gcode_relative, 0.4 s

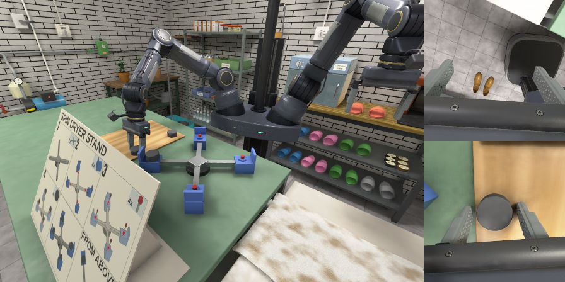R 548 -373 847, 17 -3 -98, -20 -98 0, 61. L 361 383 1068, 0 0 -100, 0 -100 0, 110. Base. Camera 1032 157 1250, -81 -34 -48, -39 92 2

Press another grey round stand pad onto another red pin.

T1 G91 G1 X-0.1 Y-0.4 Z0.1 A0.0 B0.0 C0.0 S20.7
